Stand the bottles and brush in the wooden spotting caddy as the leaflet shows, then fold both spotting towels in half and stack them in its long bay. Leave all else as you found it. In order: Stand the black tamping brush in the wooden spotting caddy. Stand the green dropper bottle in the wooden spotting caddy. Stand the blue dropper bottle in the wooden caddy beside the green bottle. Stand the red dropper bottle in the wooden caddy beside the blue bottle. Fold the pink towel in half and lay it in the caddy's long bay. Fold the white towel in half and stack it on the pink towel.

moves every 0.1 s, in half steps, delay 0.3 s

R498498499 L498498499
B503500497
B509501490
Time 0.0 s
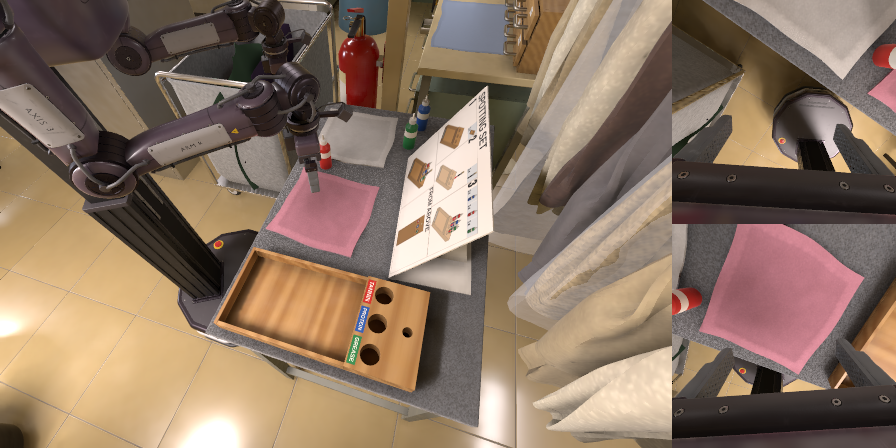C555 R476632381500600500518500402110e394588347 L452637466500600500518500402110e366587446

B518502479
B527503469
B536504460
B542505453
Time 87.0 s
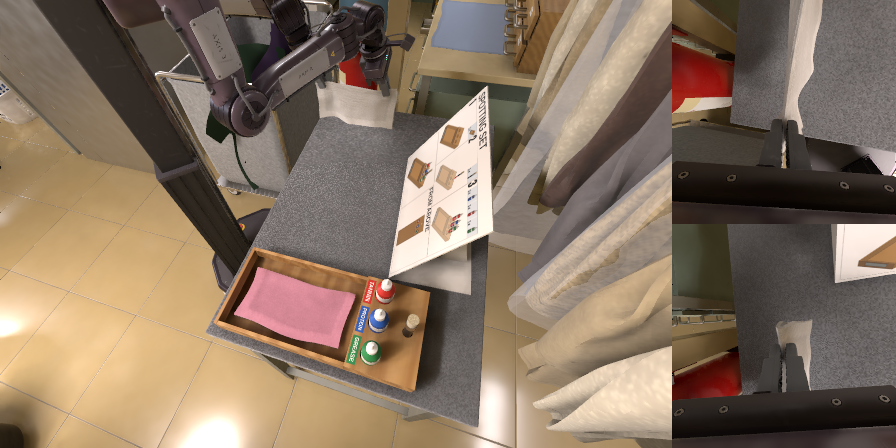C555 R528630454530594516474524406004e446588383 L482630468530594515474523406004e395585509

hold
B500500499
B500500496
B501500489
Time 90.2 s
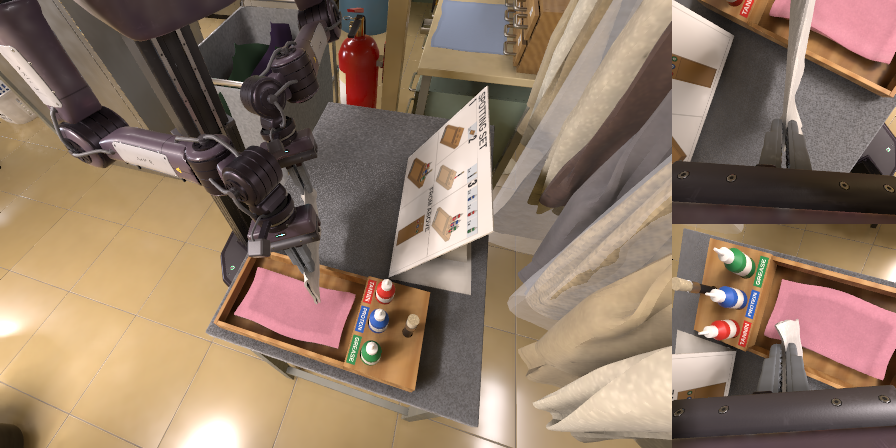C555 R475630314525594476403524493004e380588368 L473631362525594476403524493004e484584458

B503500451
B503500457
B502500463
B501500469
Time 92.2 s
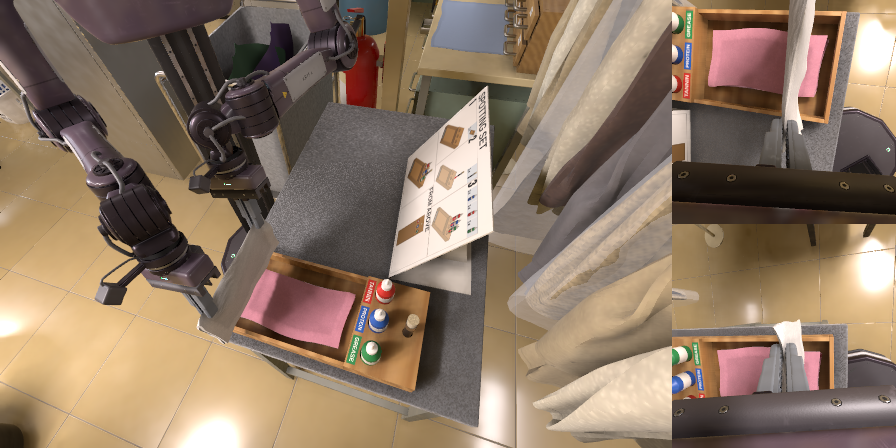C555 R435631296515594469407524526004e364588378 L450631342515594469406524526004e492584429

hold
hold
hold
hold
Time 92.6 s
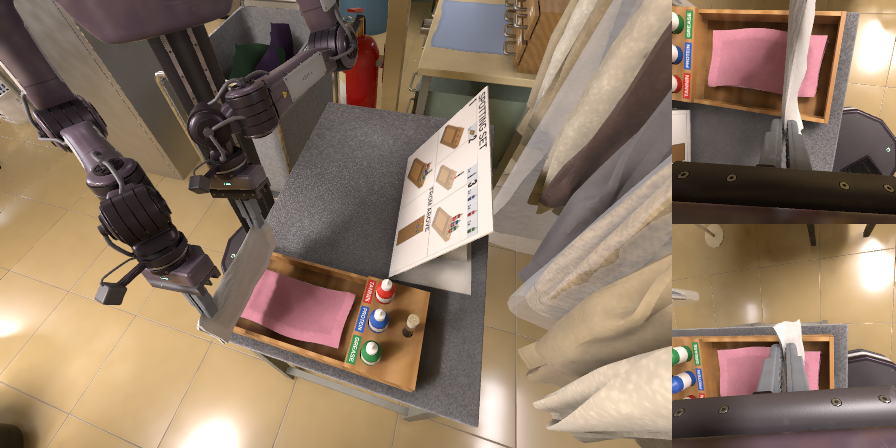C555 R435630296515594469407524526004e364588378 L450630342515594469406524526004e492584429

hold
R496498501501512496500 L512498493501512496500
R492498500504522493500 L528498483504522493500
R488498499505532489500 L541500474505530489500
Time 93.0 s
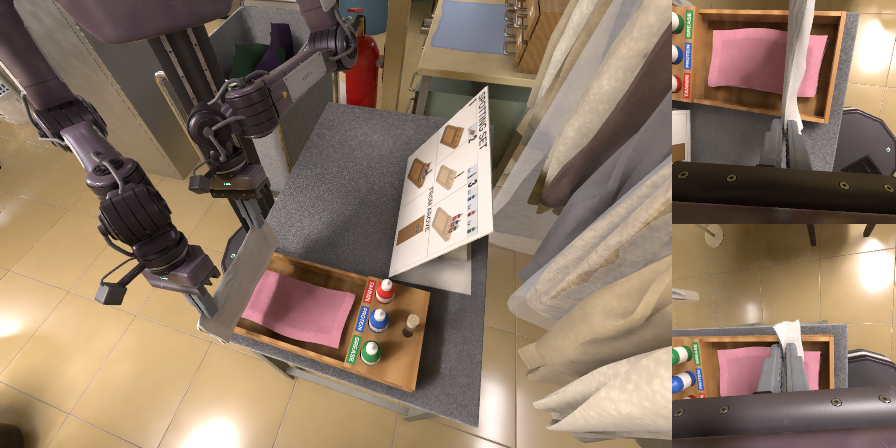C555 R435630296515594469407524526004e364588378 L450630342515594469406524526004e492584429

R487498501506538487500 L546500469506538487500
R487500503506540487500 L550498464506542487500
R486500504506542487500 L546498463506542487500
R490498507506542487500 L542498460506540485500
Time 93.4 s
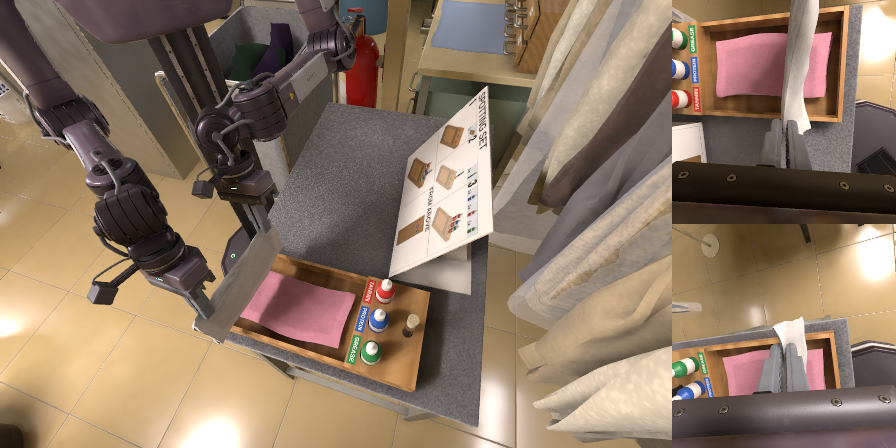C555 R433630295515594469413528541004e364588379 L455631338515594469412527540004e492584427

R492498508506540487500 L544496456506540485500
R495498511508540488500 L540498455506540487500
R496498513508540486500 L538498455506540487500
R500500515506540485500 L536498452506542485500
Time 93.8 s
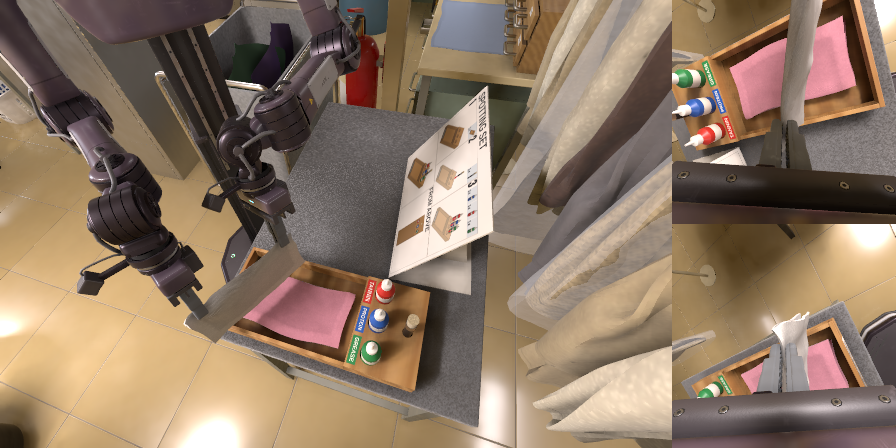C555 R431630296515594468433533566004e365588382 L465631330515594469432533566004e494583421

R502500515506542487500 L533496451506542485500
R505498518506542487500 L529498450508540488500
R505498518506540487500 L525498449508540488500
R509500519508540488500 L521496448506542487500
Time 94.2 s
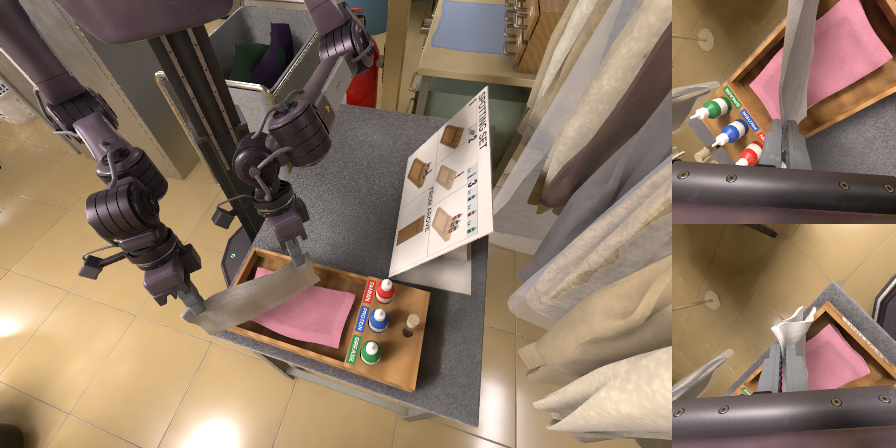C555 R430631298516594469460535585004e367588385 L474631319515594469460535585004e500577410

R514498518508542486500 L519496447504540487500
R517498519506542485500 L519496447506540487500
R518498518506540487500 L515498448506540487500
R517500513505536491500 L508498450505538489500
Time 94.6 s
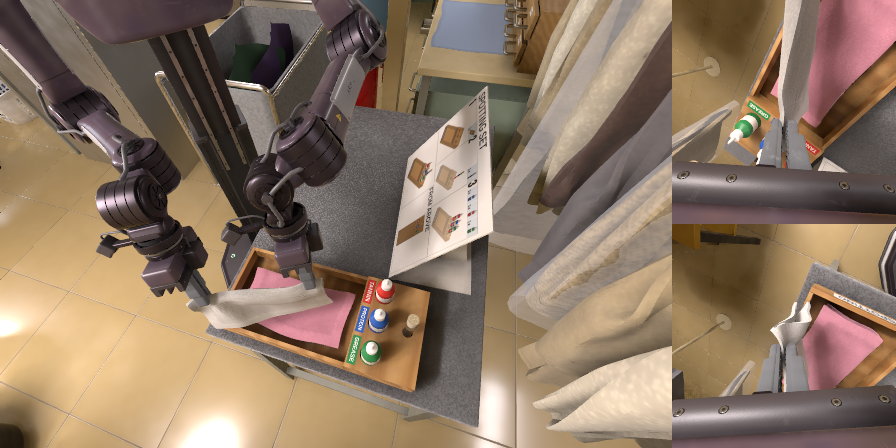C555 R432631302515594469492533594004e367588385 L480631307515594469492532594004e504569398

R513500504504530493500e514500481 L503500451502532492500
R500504477499520502500 L493502444498522501500
R485508450496512513500 L484506439495512511500
R479512440493506517500 L480512438493506517500
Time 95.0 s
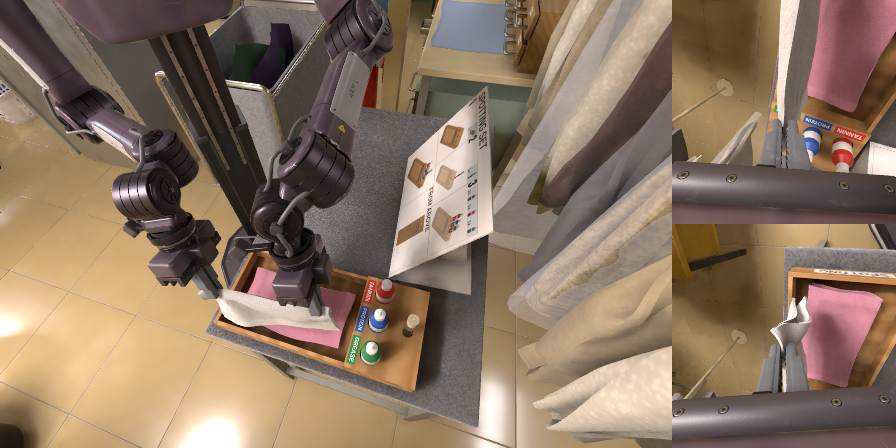C555 R436631305515594468524528593004e371588384 L483631295514594469523527594004e504560387

R480518445493504517500 L480518445493504519500
R488534470493504517500 L488532470491502516500
R495546495494502515500 L497546497492502514500
R506544524495502511500 L505546526495502511500
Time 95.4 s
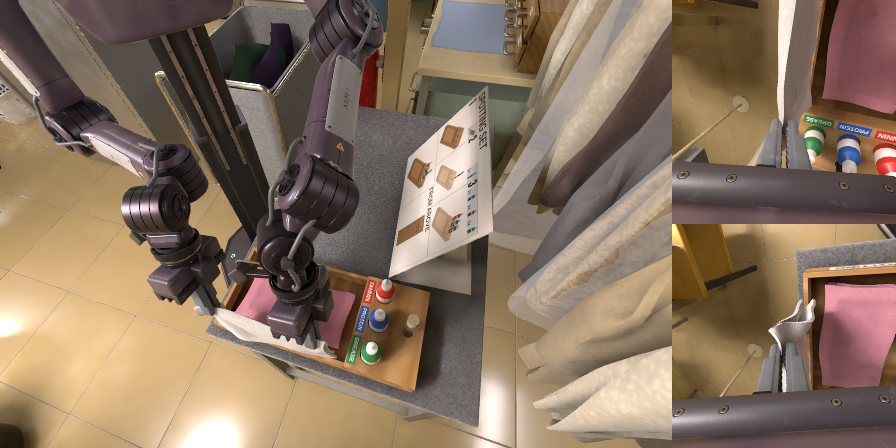C555 R434633296505594465531532590004e372587374 L481633281505594466531531590004e498555379

R516536548496502507500 L514536547496502507500
R519528559496502505500 L518528561496502505500
R521524566 L520524570
R522520569499500502500e506500514 L519522572499500504500
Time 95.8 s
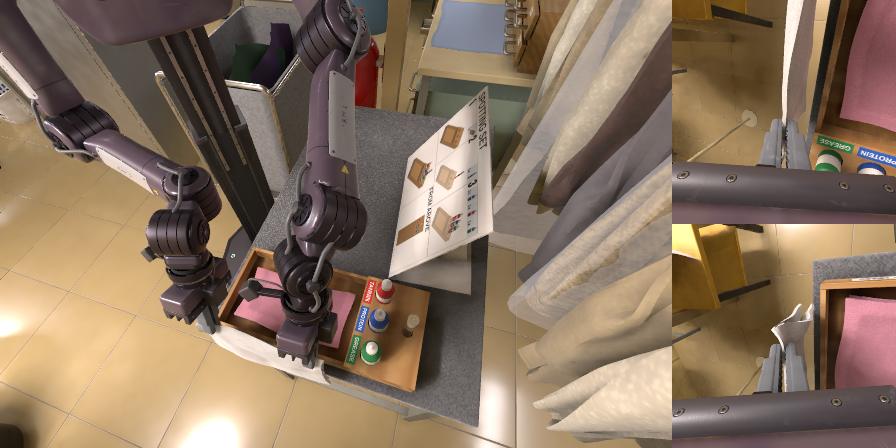C555 R433642293494592462529538588004e375587371 L480642278494592462529538588004e495556378

R520522570499500502500 L520522570499500504500
R518526568499500504500 L520526568
R519532566499500504500 L519532566499502504500
R518536563499502504500 L518536563
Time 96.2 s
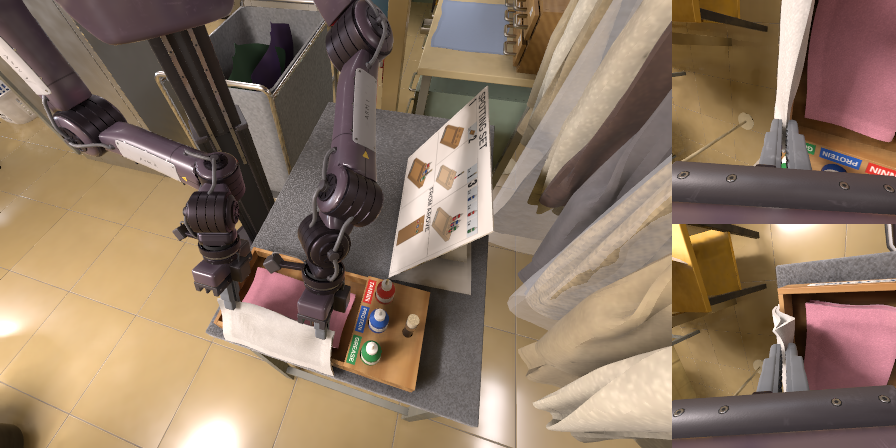C555 R438648307491591461529540587004e376587375 L484648292491591461528540587004e505564392

R516536561 L516538561499500504500
R514538552498500501500 L513538551
R513538543e509500511 L511538543498500501500
R509534534e501500496 L507534533
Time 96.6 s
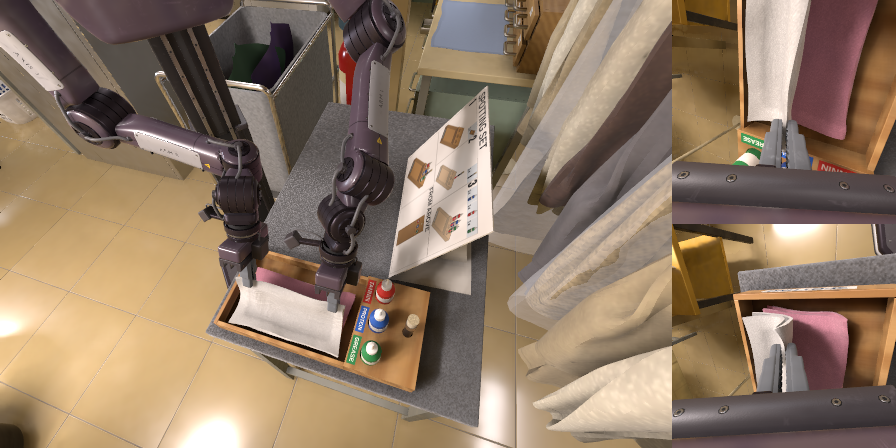C555 R443655321488591460528542586004e380587380 L489655307488591460528541587004e512567405

R504528524501500498518e500500494 L505528526500500500518
R502516515e501500496 L502514515
L500504506
R498498501500500500500
